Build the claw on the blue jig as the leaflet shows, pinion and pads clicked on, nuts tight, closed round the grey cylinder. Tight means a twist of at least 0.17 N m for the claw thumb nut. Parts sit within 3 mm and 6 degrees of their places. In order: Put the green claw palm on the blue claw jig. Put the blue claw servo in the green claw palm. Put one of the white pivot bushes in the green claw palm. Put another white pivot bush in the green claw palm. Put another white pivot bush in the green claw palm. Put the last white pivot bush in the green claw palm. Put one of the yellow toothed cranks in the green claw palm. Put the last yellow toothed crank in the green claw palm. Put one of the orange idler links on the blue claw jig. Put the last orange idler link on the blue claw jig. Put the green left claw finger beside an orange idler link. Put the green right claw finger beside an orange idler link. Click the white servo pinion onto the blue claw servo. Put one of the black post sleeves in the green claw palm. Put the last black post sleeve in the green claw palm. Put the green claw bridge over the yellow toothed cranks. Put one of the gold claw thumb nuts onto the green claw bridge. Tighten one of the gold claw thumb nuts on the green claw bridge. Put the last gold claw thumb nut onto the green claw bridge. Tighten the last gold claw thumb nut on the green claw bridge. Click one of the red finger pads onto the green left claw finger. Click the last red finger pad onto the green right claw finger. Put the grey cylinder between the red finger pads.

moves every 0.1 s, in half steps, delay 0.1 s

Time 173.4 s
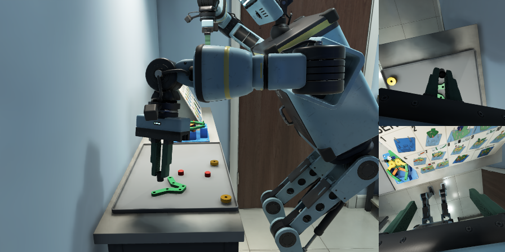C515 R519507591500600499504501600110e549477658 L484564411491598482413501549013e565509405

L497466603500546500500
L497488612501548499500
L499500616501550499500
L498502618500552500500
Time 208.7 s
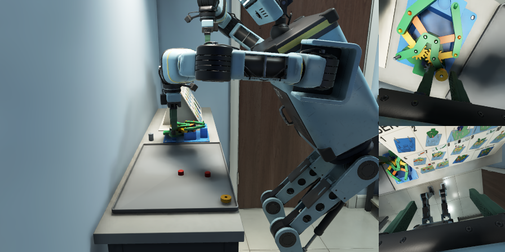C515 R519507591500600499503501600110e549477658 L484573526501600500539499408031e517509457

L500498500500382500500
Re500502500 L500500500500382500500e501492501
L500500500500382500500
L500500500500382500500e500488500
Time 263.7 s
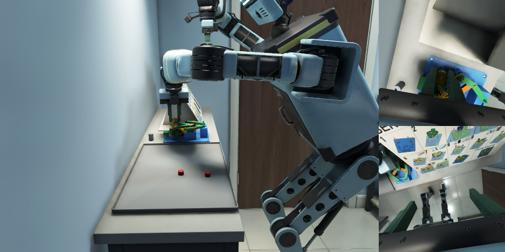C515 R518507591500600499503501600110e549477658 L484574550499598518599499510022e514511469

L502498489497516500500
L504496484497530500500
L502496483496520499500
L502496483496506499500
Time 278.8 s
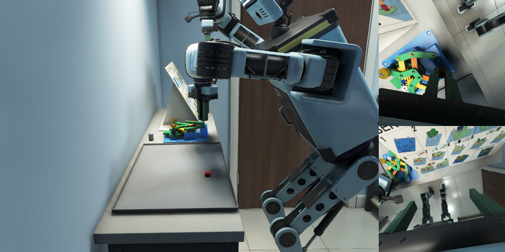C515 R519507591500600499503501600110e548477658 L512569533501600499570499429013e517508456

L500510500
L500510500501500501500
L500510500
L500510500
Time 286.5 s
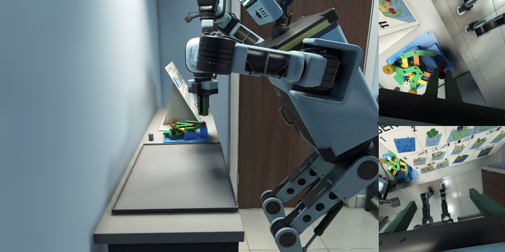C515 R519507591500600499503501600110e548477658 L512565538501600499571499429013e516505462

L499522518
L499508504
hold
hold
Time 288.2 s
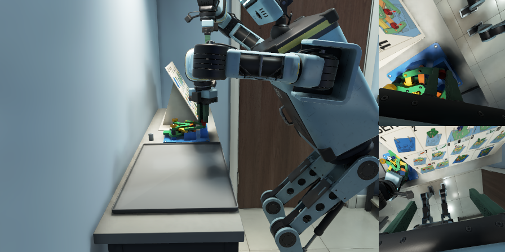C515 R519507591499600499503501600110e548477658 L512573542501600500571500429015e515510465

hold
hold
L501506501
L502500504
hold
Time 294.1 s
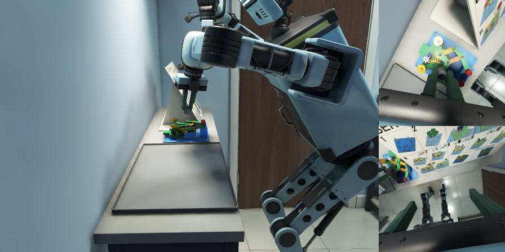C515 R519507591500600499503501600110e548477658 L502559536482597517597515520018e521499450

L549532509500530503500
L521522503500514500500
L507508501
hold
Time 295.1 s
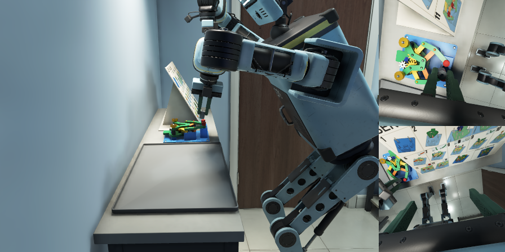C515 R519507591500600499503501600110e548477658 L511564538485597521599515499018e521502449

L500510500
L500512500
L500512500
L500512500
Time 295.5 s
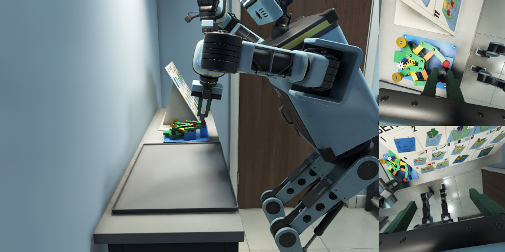C515 R519507591500600499503501600110e548477658 L511567538485597521599515499018e521504449

L501510501
L503510500
L504510498
L504510498
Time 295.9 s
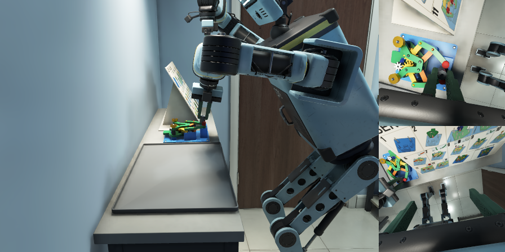C515 R519507591500600499503501600110e548477658 L512569538485597521599516499018e520505449

L504510501
L504512501
L503510500
L500508500
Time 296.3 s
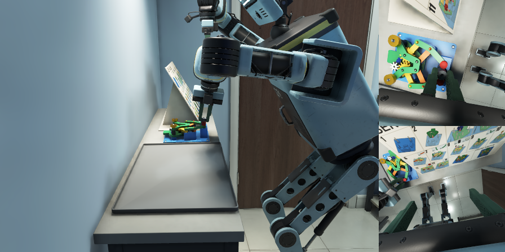C515 R519507591500600499503501600110e548477658 L513571538485597521599515499018e520506450

L500506500
L503504500
hold
L503502500
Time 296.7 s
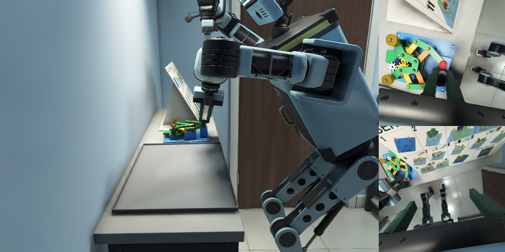C515 R519507591500600499503501600110e548477658 L513572538485597521599516499018e520507450

L501500501500500494500
L500498500501500487500
L497500500501500479500
L497502500500500476500e499504501
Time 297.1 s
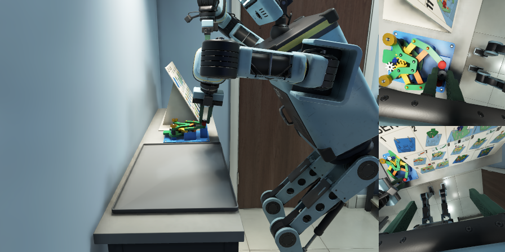C515 R518507591500600499503501600110e548477658 L513572538491597521600509499018e520508449

L497502500499500483500
L497504500
hold
hold
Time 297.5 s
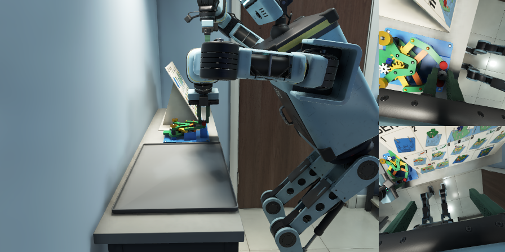C515 R519507591500600499503501600110e548477658 L512573538501598521600499499018e520508450

L500502500500500500510
hold
hold
hold
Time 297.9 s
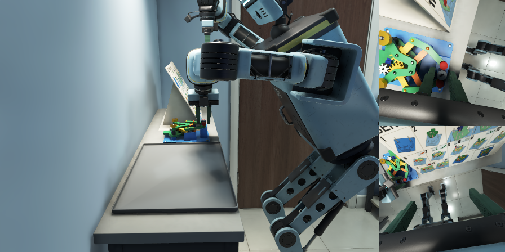C515 R519507591500600499503501600110e548477658 L512573538501598521600499499028e520509450

hold
L500484500
L500462500500500500540
L500436500500500500540
L500418500500500500540
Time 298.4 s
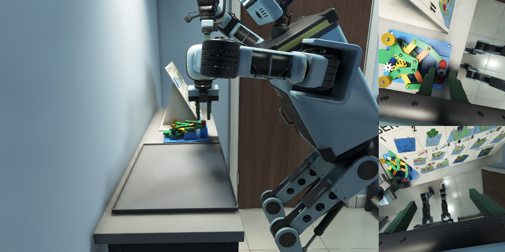C515 R519507591500600499503501600110e548477658 L512565538501598521600499499041e520505450

L500420500500500500540
L500438500500500500540e508466500
L500462500500500500540
hold
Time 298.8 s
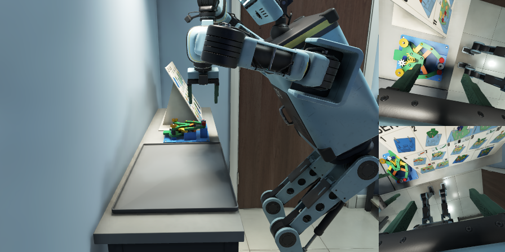C515 R519507591500600499504501600110e548477658 L512551538501598521600499500099e522498449

hold
hold
hold
hold
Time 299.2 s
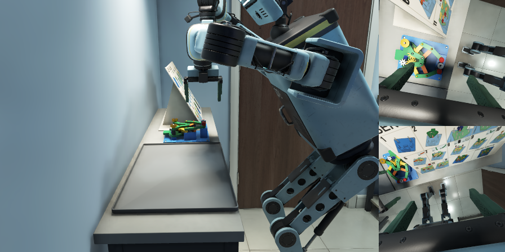C515 R519507591500600499503501600110e548477658 L512551538501598521600499500110e522498449

hold
hold
hold
hold
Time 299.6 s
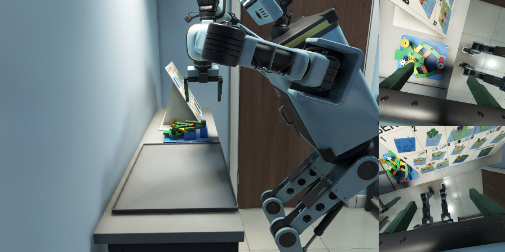C515 R519507591500600499503501600110e548477658 L512551538501598521600499500110e522498449

hold
hold
hold
hold
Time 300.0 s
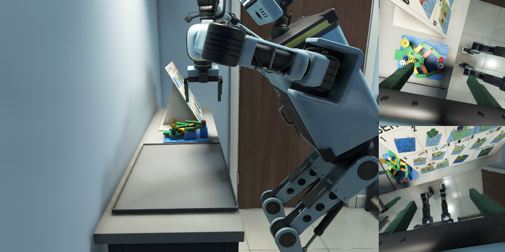C515 R519507591500600499503501600110e548477658 L512551538501598521600499500110e522498449

done
